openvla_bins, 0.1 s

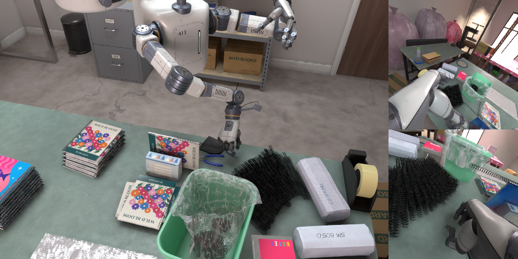R 168 93 1322, 23 81 54, -47 58 -67, 12, tips 18 28 106, 18 66 107, 6 44 74, -10 40 66, -21 39 59. L 257 -314 1097, -62 78 2, -65 -53 54, 96, tips 15 12 123, 21 -106 124, 4 -106 125, -13 -107 122, -28 -104 102. Camera 977, 0 -75 -66

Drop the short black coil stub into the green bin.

128 131 131 128 127 127 32 128 128 128 128 128 128 128 128 128 128 128 128 128 128 128 128 128 128 128 128 128 255 128 128 128 128 128 128 128 128 128 128 128 128 128 128 128
